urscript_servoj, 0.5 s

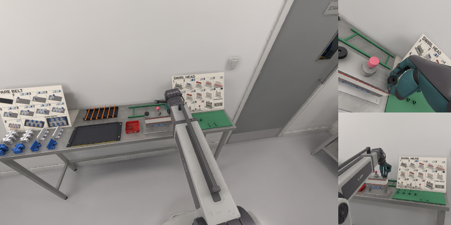R joints -1 97 73 -8 -61 15, 709 10 163, -1 1 -100, 98 -20 -1, 21, tips 15 30 122, 24 65 123, 6 66 123, -8 28 67, -17 30 59. Torso joints 680. Base. Head -12 43. Camera 35 154 786, 72 -15 -68, -21 -98 0
servoj([-0.0254, 1.6850, 0.073, -0.1430, -1.0625, 0.2577])
rq_move(198)
set_thumb([0.015, 0.030, 0.122])
set_index([0.024, 0.065, 0.123])
set_middle([0.006, 0.066, 0.123])
set_ring([-0.008, 0.028, 0.067])
set_little([-0.017, 0.030, 0.059])
set_torso([0.680])
set_base([0.000, 0.000, 0.0000])
set_head([-0.2098, 0.7498])

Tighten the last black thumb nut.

servoj([-0.1820, 1.6688, 0.158, -0.6460, -1.6364, 1.4998])
rq_move(237)
set_thumb([0.018, 0.049, 0.115])
set_index([0.022, 0.055, 0.121])
set_middle([0.006, 0.054, 0.119])
set_ring([-0.008, 0.028, 0.064])
set_little([-0.017, 0.031, 0.058])
set_base([0.000, 0.000, 0.0001])
